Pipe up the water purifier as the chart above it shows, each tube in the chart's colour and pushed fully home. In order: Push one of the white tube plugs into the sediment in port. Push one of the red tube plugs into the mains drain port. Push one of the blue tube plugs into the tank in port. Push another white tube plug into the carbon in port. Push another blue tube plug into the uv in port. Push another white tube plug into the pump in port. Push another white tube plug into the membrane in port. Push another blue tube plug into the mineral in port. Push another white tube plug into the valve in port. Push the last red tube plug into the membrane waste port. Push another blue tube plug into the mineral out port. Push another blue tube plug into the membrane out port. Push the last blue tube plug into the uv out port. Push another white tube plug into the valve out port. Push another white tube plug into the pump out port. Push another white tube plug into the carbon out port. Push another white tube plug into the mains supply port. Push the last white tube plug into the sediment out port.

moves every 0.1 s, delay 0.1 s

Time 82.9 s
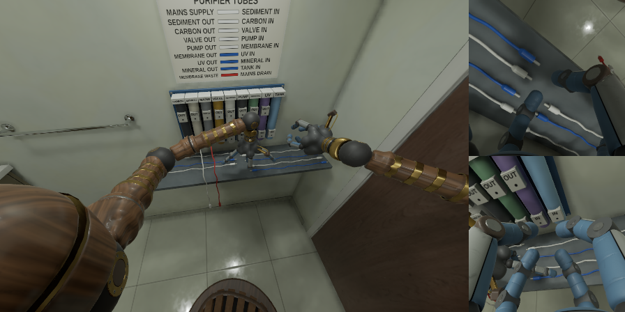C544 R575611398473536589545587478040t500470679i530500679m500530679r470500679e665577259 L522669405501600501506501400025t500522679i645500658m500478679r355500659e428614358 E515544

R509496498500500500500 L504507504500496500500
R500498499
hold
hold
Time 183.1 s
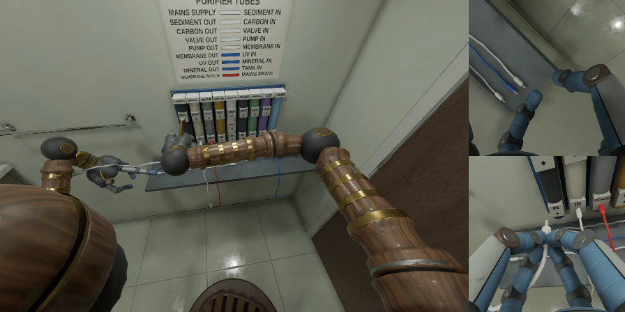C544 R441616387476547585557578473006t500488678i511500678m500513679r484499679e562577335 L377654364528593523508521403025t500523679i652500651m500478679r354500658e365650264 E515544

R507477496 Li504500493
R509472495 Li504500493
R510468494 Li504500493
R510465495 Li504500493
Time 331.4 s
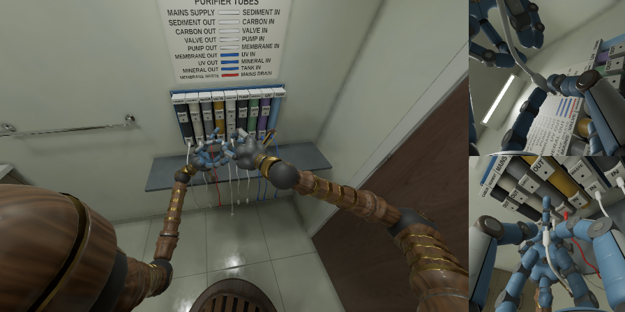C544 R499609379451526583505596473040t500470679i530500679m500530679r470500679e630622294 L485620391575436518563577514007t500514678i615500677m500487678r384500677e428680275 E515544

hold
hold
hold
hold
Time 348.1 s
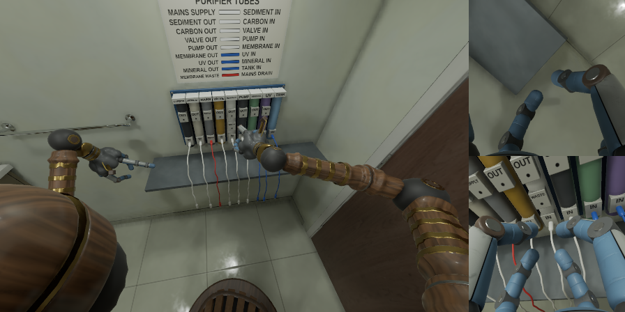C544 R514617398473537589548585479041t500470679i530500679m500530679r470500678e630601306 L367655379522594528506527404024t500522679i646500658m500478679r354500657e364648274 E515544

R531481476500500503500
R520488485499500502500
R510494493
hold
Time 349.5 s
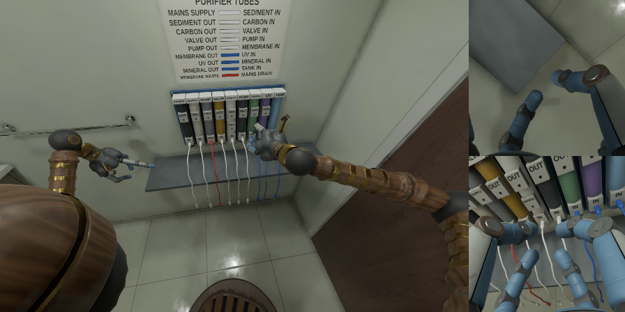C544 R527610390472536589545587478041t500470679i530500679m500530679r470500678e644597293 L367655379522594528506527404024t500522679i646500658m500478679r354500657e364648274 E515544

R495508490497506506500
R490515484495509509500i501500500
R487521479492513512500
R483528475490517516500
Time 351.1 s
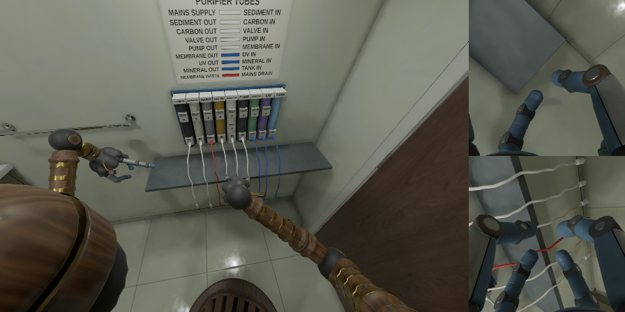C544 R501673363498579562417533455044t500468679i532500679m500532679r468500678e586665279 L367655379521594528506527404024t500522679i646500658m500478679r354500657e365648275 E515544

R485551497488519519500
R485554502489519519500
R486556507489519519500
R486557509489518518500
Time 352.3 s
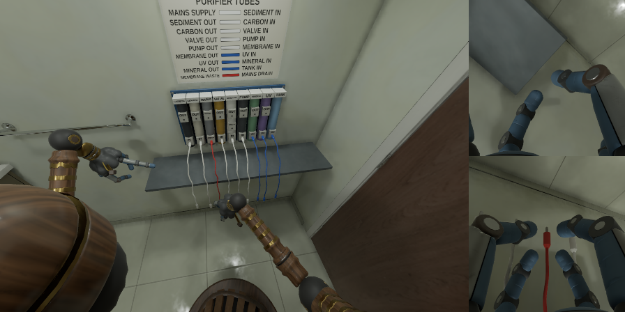C544 R485729368474590536408466518045t500468679i532500679m500532679r468500678e567677260 L367655379521594528506527404024t500522679i646500658m500478679r354500657e365648275 E515544

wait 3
R500499499
R500499500
R500499500
hold
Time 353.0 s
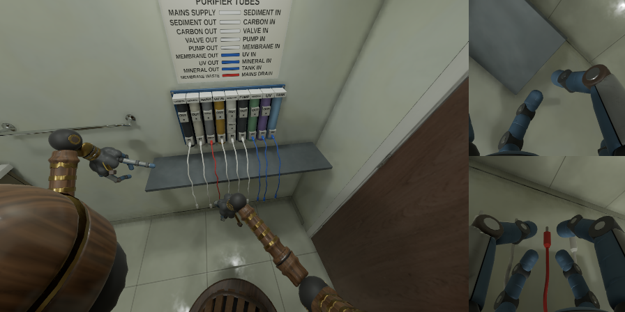C544 R485729368474589536408466517045t500468679i532500679m500532679r468500678e567677260 L367655380522594528506527404024t500522679i646500658m500478679r354500657e365648275 E515544

hold
R498501503
R495503507
R492506512500499500500
R491508515t500503500i497500500m500497500r502500500
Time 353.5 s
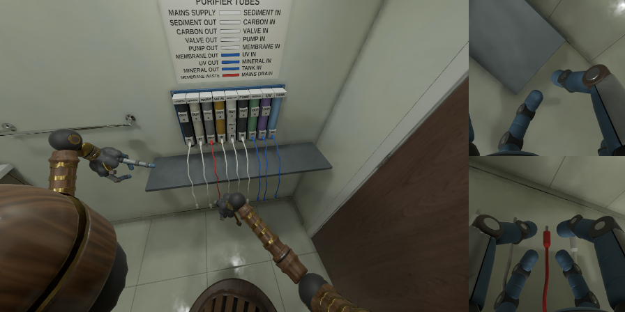C544 R484730370474589536408466517045t500468679i532500679m500532679r468500678e567676263 L367655380521594528506527404024t500522679i646500658m500478679r354500657e365648275 E515544

R491509514t500502499i497500499m500497499r502500499
R491508512t500509496i488500495m500488495r512500495
R492506510t500502500i498500500m500498500r503500500
R494505510t500505498i493500497m500493497r507500497
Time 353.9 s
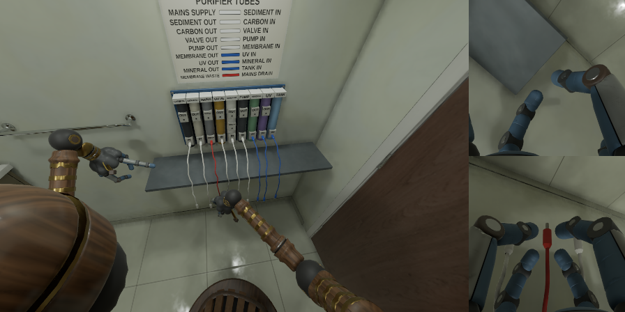C544 R480735376474590536407466517036t500472677i527500677m500527677r472500677e566672272 L367655379521594528506527404024t500522679i646500658m500478679r354500657e365648275 E515544

R495504507t500497502i504500503m500503503r496500503
R497502505t500501499i497500499m500497499r502500499
R499501501499500500500t500507497i489500495m500490495r510500496
Rt500502501i498500501m500498501r501500501
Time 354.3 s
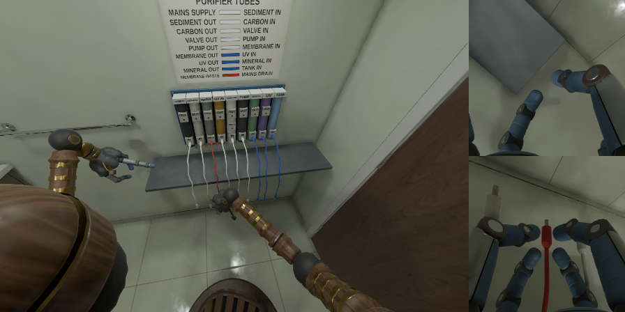C544 R477737380474590536407466517032t500474678i525500678m500525678r475500677e565669277 L367655379521594528506527404024t500522679i646500658m500478679r354500657e365648275 E515544

R500499499499499499500r498500503
R500499500498499499500t500499503i503500504m500503504r497500504
R500498500497500498500t500503501i498500501m500498501r502500501
R501499499496500498500t500505500i496500500m500496500r504500500
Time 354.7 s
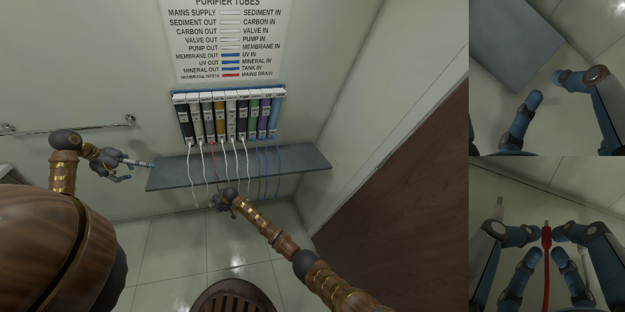C544 R477737380475591533407468517027t500476679i522500678m500523679r477500678e565668279 L367655379522594528506527404024t500522679i646500658m500478679r354500657e365648275 E515544

R501499500495500497500t500505500i495500500m500495500r505500500
R500498500495500496500t500505500i496500500m500495500r504500500
R499498500495500497500t500505500i495500500m500495500r505500500
R500498500496500498500t500505500i495500500m500495500r505500500
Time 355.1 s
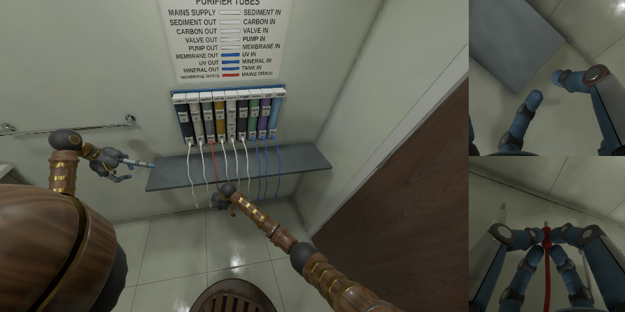C544 R477737380479594527405473519016t500482679i517500679m500518679r481500679e563665285 L367655379521594528506527404024t500522679i646500658m500478679r354500657e365648275 E515544

Rt500500499i495500500m500499500r502500500
R501499500499500499500t500506496i491500495m500490494r509500495
Rt500514491i481500487m500479486r520500487
R500499499t500520488i472500480m500471480r529500480
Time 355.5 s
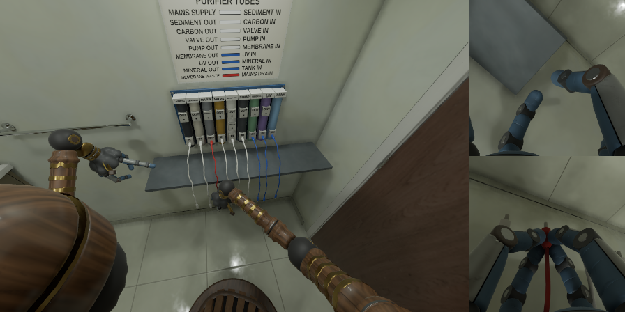C544 R477737380481596523405476520012t500485678i514500680m500516679r484500679e562663288 L367655379522594528506527404024t500522679i646500658m500478679r354500657e365648275 E515544

Rr528501481
hold
Rt500518489
hold
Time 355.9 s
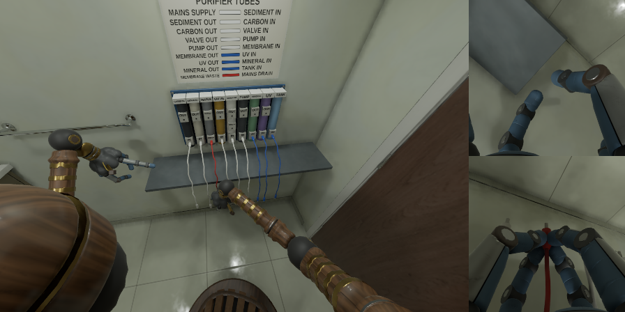C544 R477737380481596523405477520008t500486678i513500678m500514678r485500678e561663288 L367655379522594528506527404024t500522679i646500658m500478679r354500657e365648275 E515544

hold
R502493495501497498500e504499503
R503486492503494496500e506499501
R505477488505491493500e507500499
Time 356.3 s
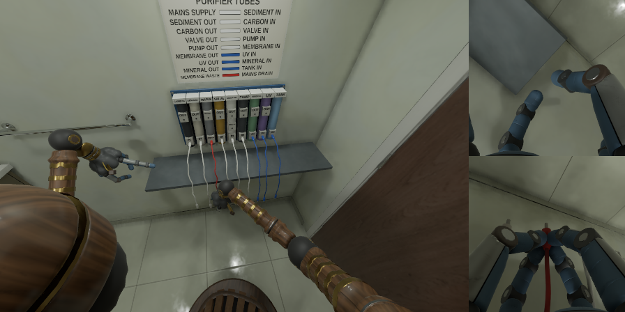C544 R477736379482596523404478518008t500486678i513500678m500514678r485500678e562663288 L367655379522594528506527404024t500522679i646500658m500478679r354500657e365648275 E515544

R507468483506487490500
R509458478507483486500
R510450475509480483500
R512445476510478481500
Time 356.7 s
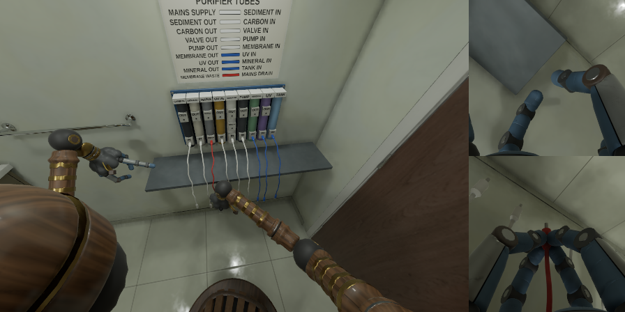C544 R480722373491595529400492497008t500486678i513500678m500514678r485500678e567664286 L367655379522594528506527404024t500522679i646500658m500478679r354500657e365648275 E515544

R513443478510477481500e515487517
R512442483511476480500e516480525
R513440490511476480500e514473531
R513439497510477480500e513466536
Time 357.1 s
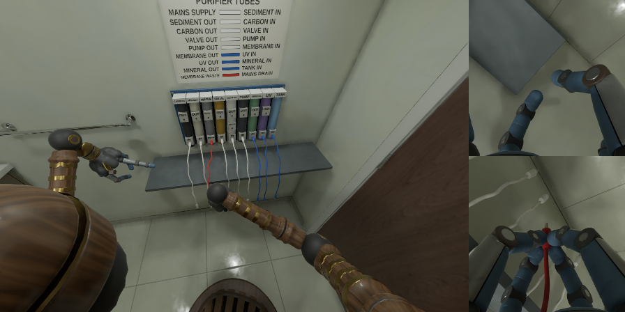C544 R486697364504589545409523464008t500486678i513500678m500514678r485500678e575659291 L367655379522594528506527404024t500522679i646500658m500478679r354500657e365648275 E515544

R512438503510477480500
R512438507511476480500
R513438509511476480500
R513440512511477480500
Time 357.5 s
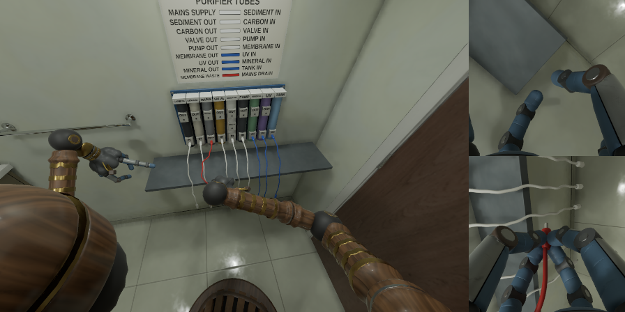C544 R491670365510578562439554442008t500486678i513500678m500514678r485500678e583643306 L367655379522594528506527404024t500522679i646500658m500478679r354500657e365648275 E515544

R513445516511477480500
R512452522511476481500
R512459528511476481500
R511467534511476481500
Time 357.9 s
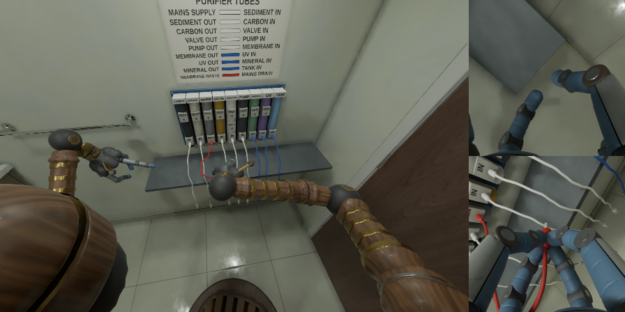C544 R496645373506563577482577439008t500486678i513500678m500514678r485500678e594620318 L367655379522594528506527404024t500522679i646500658m500478679r354500657e365648275 E515544

R511473539511476481500t500517490i473499481m499473482r528501481
R511478543511476482500
R510482546510477483500
R507488547509480485500
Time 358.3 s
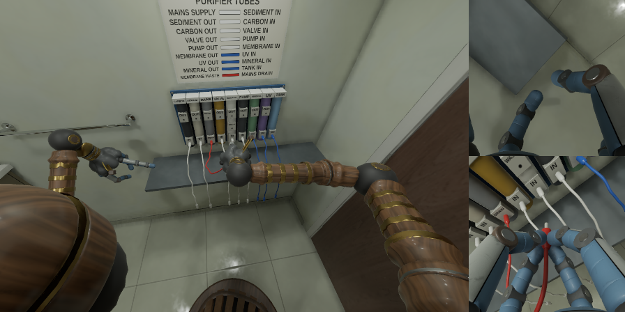C544 R500633391493549587527584454008t500486678i513500678m500514678r485500678e609598321 L367655379522594528506527404024t500522679i646500658m500478679r354500657e364648274 E515544

R504494546507484489500
R500499544505488492500
R498502541503492495500
R497503533502496498500
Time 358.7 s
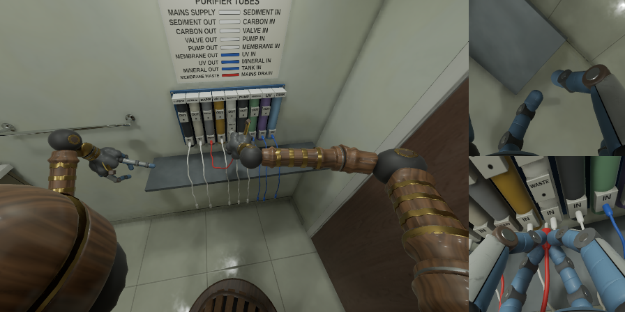C544 R501630412481543588553580473008t500486678i513500678m500514678r485500678e614584321 L367655379521594528506527404024t500522679i646500658m500478679r354500657e364648274 E515544

R497503524501498500500
R498502515
R499500509
hold
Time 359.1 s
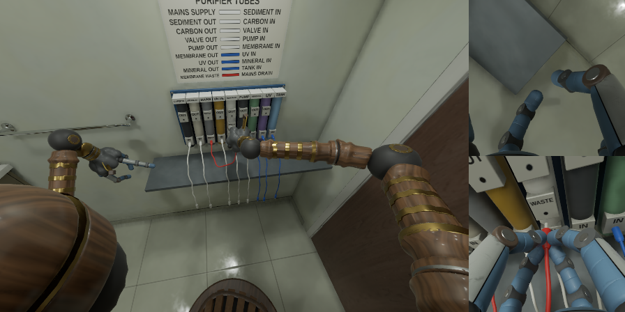C544 R500631424478542588557579476008t500486678i513500678m500514678r485500678e611583322 L367655379521594528506527404024t500522679i646500658m500478679r354500657e364648274 E515544

hold
hold
R501499499
hold
R500499501
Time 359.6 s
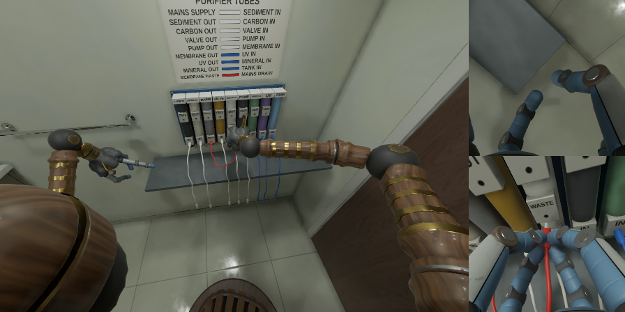C544 R500631425478542588556579476008t500486678i513500678m500514678r485500678e610583323 L367655379522594528506527404024t500522679i646500658m500478679r354500657e364648274 E515544

R500499503
R500499505
R500499507501499500500
R499499507i472499480r528501480
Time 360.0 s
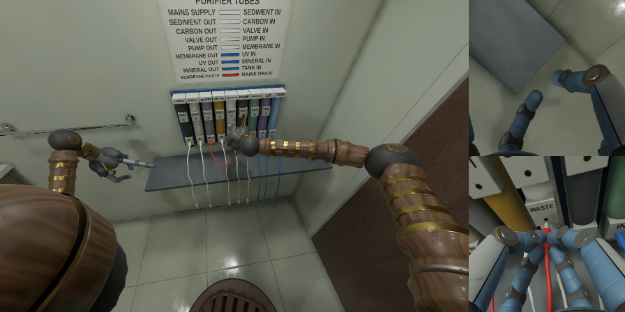C544 R500631428478542588556579477008t500486678i513500678m500514678r485500678e609583323 L367655379522594528506527404024t500522679i646500658m500478679r354500657e364648274 E515544

R500499506
R500498504
R500498503
hold
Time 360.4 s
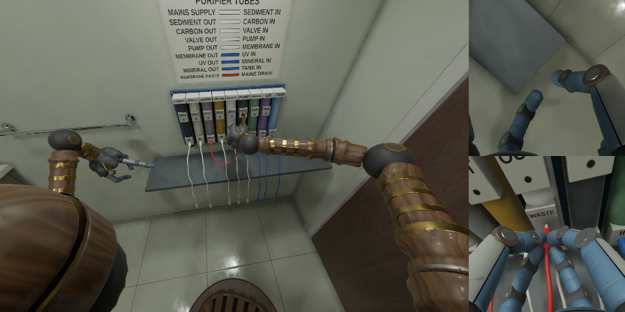C544 R499631430477541588556579477008t500487678i513500678m500514678r485500678e608583324 L367655379522594528506527404024t500522679i646500658m500478679r354500657e364648274 E515544

hold
R500499505
R499499510
R499499513
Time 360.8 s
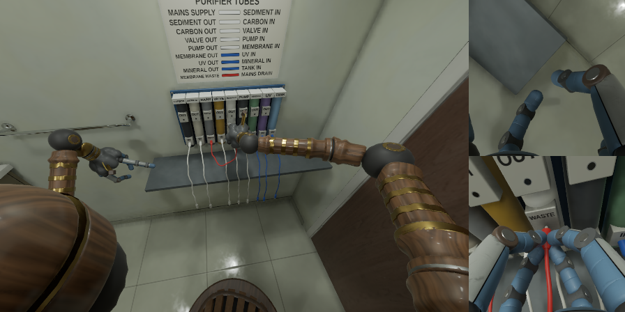C544 R499631432477541588556579477008t500487678i513501678m500515678r485500678e607583325 L367655379522594528506527404024t500522679i646500658m500478679r354500657e364648275 E515544

R499499514
R499500516t500518489i474499482m501472481r527500482
R499499515
R500500513
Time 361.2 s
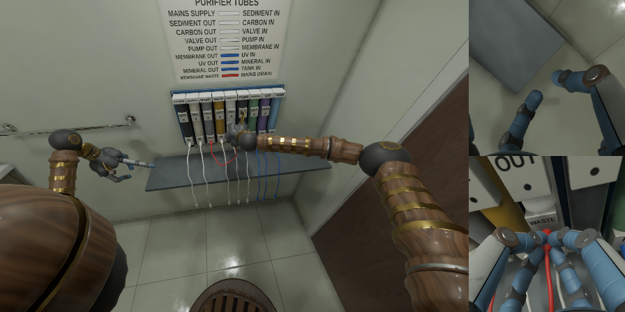C544 R498631435477542588556579477008t500488677i512502677m499516678r484501678e605583327 L367655380521594528506527404024t500522679i646500658m500478679r354500657e364648276 E515544

R501500509
R502500503
R502500498
R502500497
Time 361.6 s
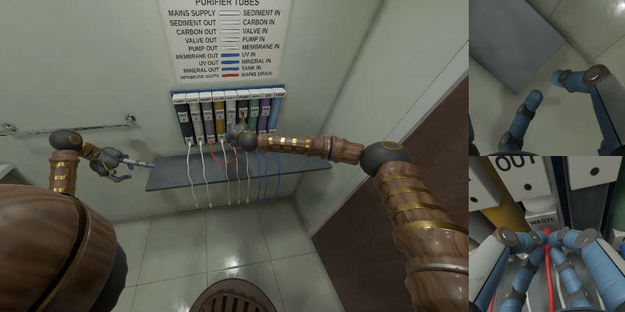C544 R499631434477541588557579477008t500488677i513502678m499516678r485501678e606582325 L367655380522594528506527404024t500522679i646500658m500478679r354500657e364648275 E515544

hold
hold
hold
Rt500513492i480499487m500478487r521500487
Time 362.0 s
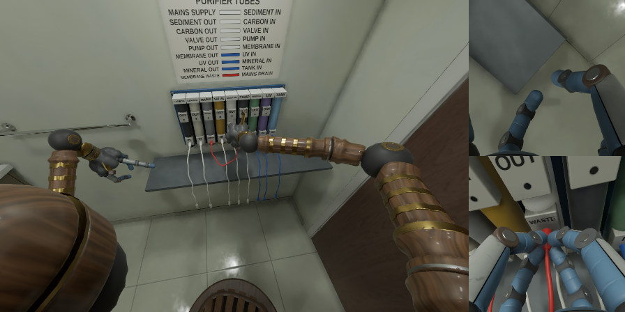C544 R499631433477541588556580478008t500488678i513502678m500515678r485501678e607583325 L367655379522594528506527404024t500522679i646500658m500478679r354500657e364648274 E515544

Rt500505497i493500496m500492496r507500496
Rt500499500i501500500m500501500r499500500
Rt500499500i501500500m500501500r499500500
Rt500499500i501500500m500502500r499500500
Rt500499499i502500499m500502499r498500499
Rt500494499i506500499m500505499r495500499
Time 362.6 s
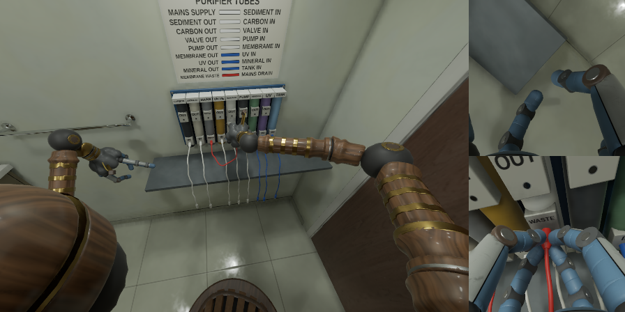C544 R499631433477541588556580478013t500485678i515502679m500517679r482500679e607583324 L367655379522594528506527404024t500522679i646500658m500478679r354500657e364648274 E515544

Rt500486500i512499500m500511500r488500500
R500499499t500486501i513499501
Rt500492501m500507501r493500501
hold
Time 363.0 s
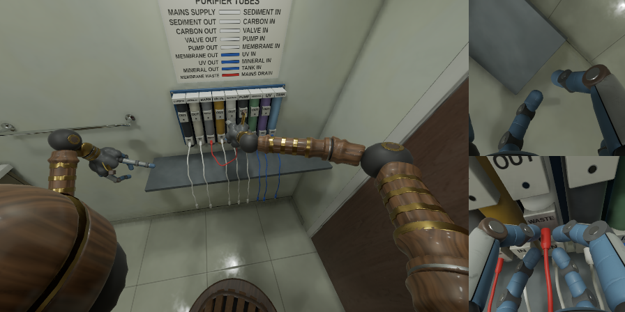C544 R499631433477541588556579477034t500472678i525501678m500526678r473500678e607583324 L367655379522594528506527404024t500522679i646500658m500478679r354500657e364648274 E515544

hold
hold
Ri500499500
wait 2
R501498499
R501497498
R502495497
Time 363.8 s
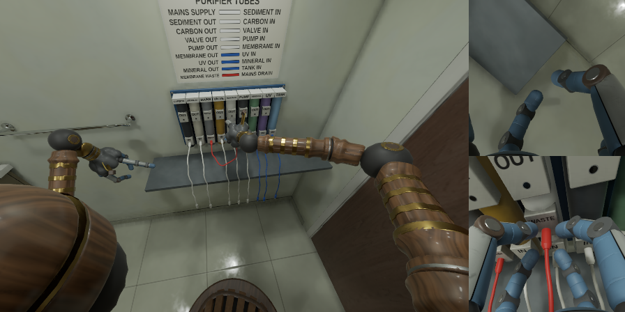C544 R499631433477541588556579477039t500470679i530500678m500529679r471500679e607583324 L367655379522594528506527404024t500522679i646500658m500478679r354500657e364648274 E515544

R503492494
R505488491
R508479486
R511472480500501501500t500498500i502500500m500503500r498500500
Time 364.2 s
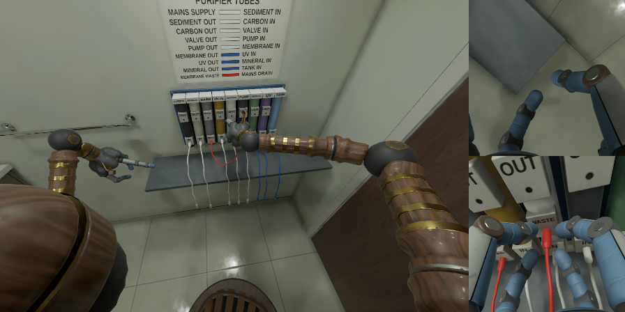C544 R500628431477541588556580478039t500470679i530500678m500529679r471500679e609581324 L367655379522594528506527404024t500522679i646500658m500478679r354500657e364648274 E515544

R515471472499503503500
R519475465497507506500
R522484459496511511500
R524496455494515515500
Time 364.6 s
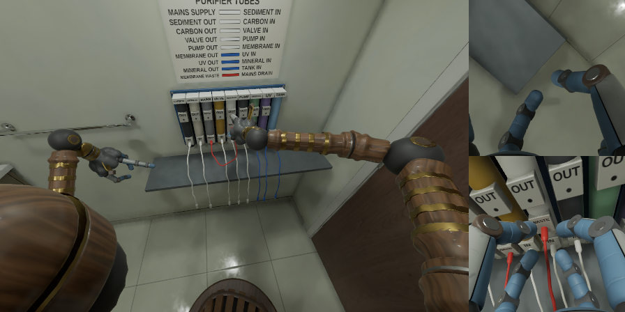C544 R506616419480541589551582473044t500468679i531500678m500531679r469500679e617575320 L367655379522594528506527404024t500522679i646500658m500478679r354500657e364648274 E515544

R525507452492520519500
R526514449492523521500
R526518449492524522500
R527519451491524522500
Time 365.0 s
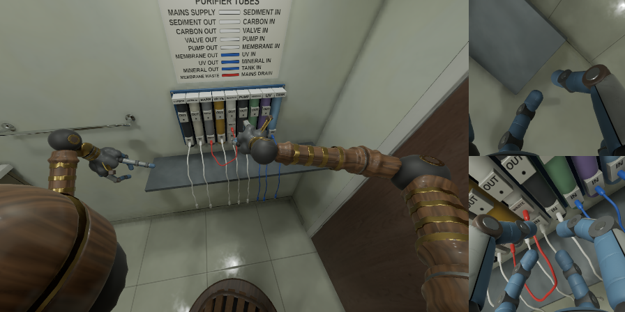C544 R517618398492547588517588455044t500468679i531500679m500532679r469500679e624588313 L367655379522594528506527404024t500522679i646500658m500478679r354500657e364648274 E515544

R528524457491524522500
R529530465491524522500
R529538475491524522500
R530544483491524522500
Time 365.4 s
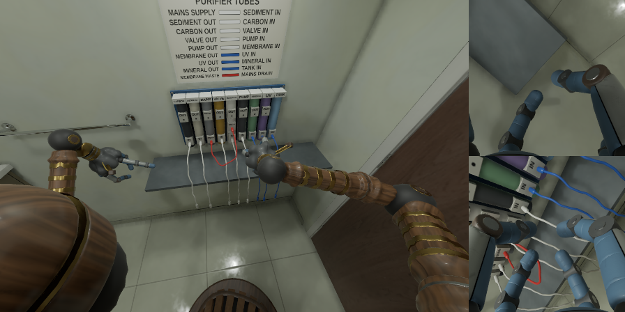C544 R530629380504557582469579447044t500468679i531500679m500532679r469500679e627610304 L367655379522594528506527404024t500522679i646500658m500478679r354500657e364648275 E515544

R531549489491524522500
R531550492491523522500
R531550492491523522500
R531550492491523522500
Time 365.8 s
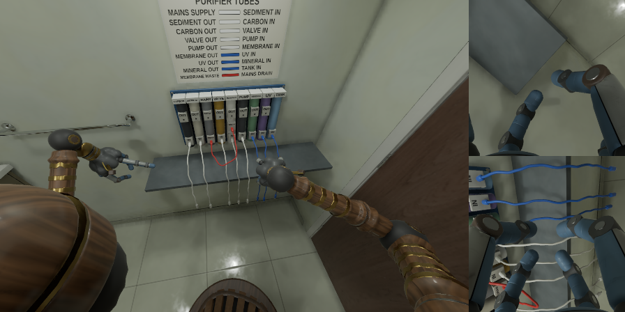C544 R543650374509570571427553456044t500468679i531500679m500532679r469500679e628635286 L367655379522594528506527404024t500522679i646500658m500478679r354500657e364648275 E515544

R531550493491522521500
R531551495491522521500
R529552498492522520500
R527553502493520519500e477532462
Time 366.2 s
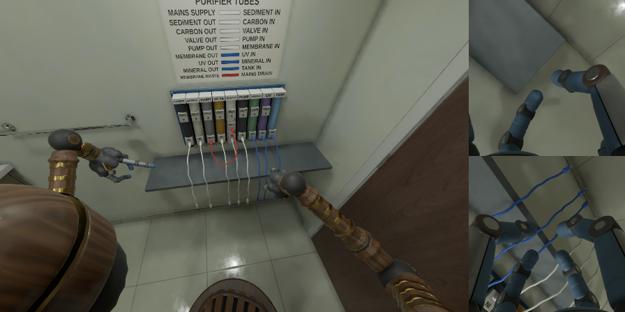C544 R556674371505582558404519482044t500468679i531500679m500532679r469500679e623654264 L367655379522594528506527404024t500522679i646500658m500478679r354500657e364648275 E515544

R524556507493518518500
R522558510493518517500
R521558513494517516500
R520557514495516515500
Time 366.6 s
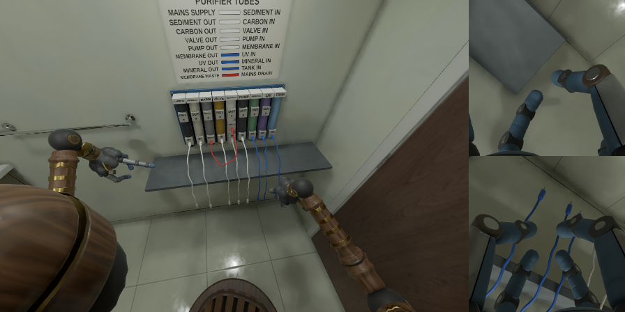C544 R567700374497588547401490511044t500468679i531500679m500532679r469500679e613666250 L367655380522594528506527404024t500522679i646500658m500478679r354500657e364648275 E515544

R518552512495514513500
R515543510496512511500
R511530507498509508500
R507518504499505505500
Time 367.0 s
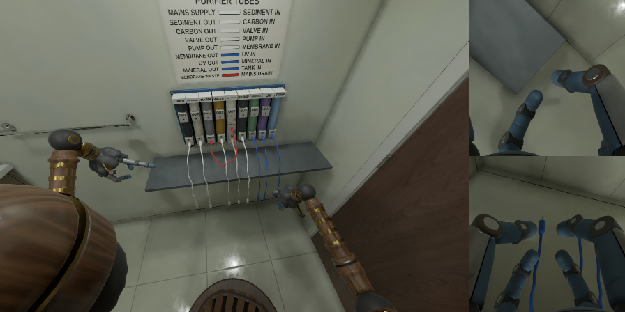C544 R574723379487590542410471534044t500468679i531500679m500532679r469500679e605670248 L367655380521594528506527404024t500522679i646500658m500478679r354500657e364648275 E515544

R504507502
R502501500500501500500
hold
hold
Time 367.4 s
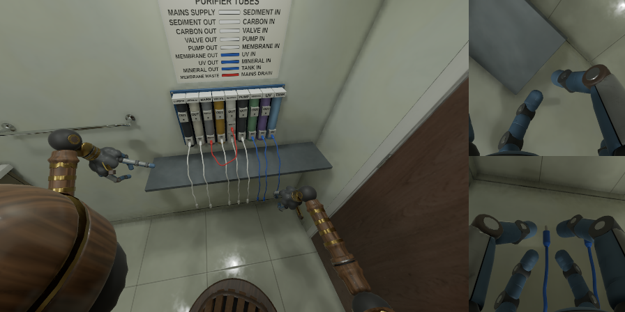C544 R576728381485590542414468539044t500468679i531500679m500532679r469500679e604671248 L367655379522594528506527404024t500522679i646500658m500478679r354500657e364648275 E515544

hold
hold
R498501503
R497504508500499500500
R496508514
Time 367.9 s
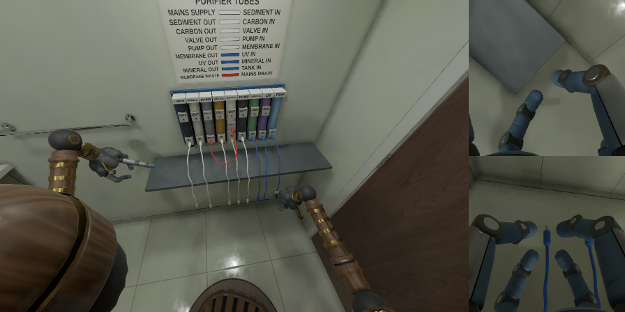C544 R576729381485590542414468539044t500468679i531500679m500532679r469500679e604671249 L367655380522594528506527404024t500522679i646500658m500478679r354500657e364648275 E515544

R495510517t500503500i498500500m500498500r502500500
R494511516t500502499i497500499m500497499r503500499
R495509515t500508496i488500495m500488495r512500495
R495507513t500501500i500501500m501500500r500499500
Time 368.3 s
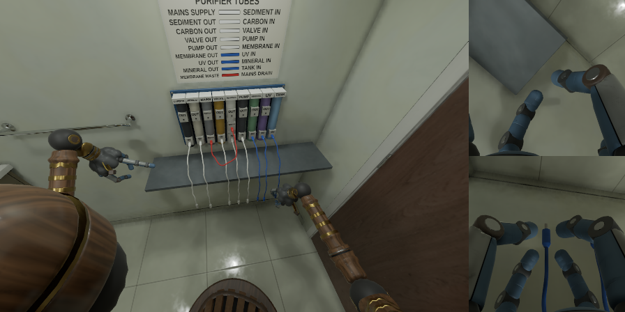C544 R574733388485590541413468539041t500470678i530500678m500530678r470500678e605668257 L367655379521594528506527404024t500522679i646500658m500478679r354500657e364648275 E515544

R496506511t500505498i493500497m500492497r508500497
R497504509t500511495i485500492m500485492r515500492
R498503506500499499500t500501502i500500502m500500502r500500502
Rt500497504i505500505m500505505r495500505
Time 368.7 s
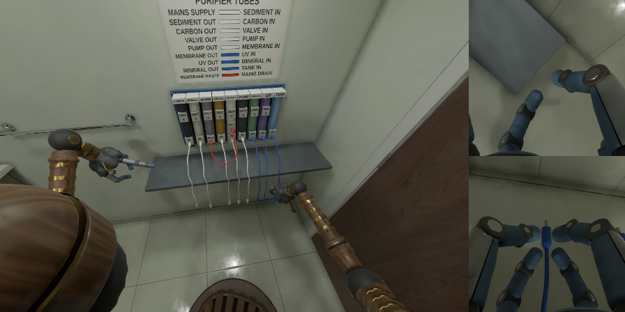C544 R572737394485590541413468539022t500478675i520500674m500519674r481500674e605666263 L367655379521594528506527404024t500522679i646500658m500478679r354500657e364648275 E515544

R501499500499500500500t500497504i506500506m500506506r494500506
R501499499t500503501i499500502m500499502r501500502
R500499499499500499500t500505500i496500500m500496500r504500500
R500499499497500499500t500505500i495500500m500495500r505500500
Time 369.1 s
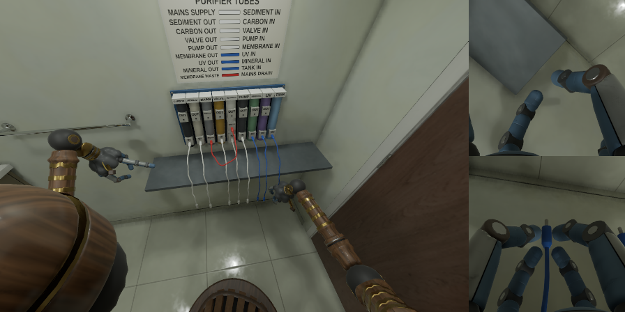C544 R572737395485591540413469538027t500477679i523500679m500523679r477500679e605665265 L367655379522594528506527404024t500522679i646500658m500478679r354500657e364648275 E515544

R501499500496500499500t500505500i495500500m500495500r505500500
R500499500494500498500t500505500i495500500m500495500r505500500
R500499500494500498500t500505500i495500500m500495500r505500500
R500498500495500498500t500505500i495500500m500494500r506500500
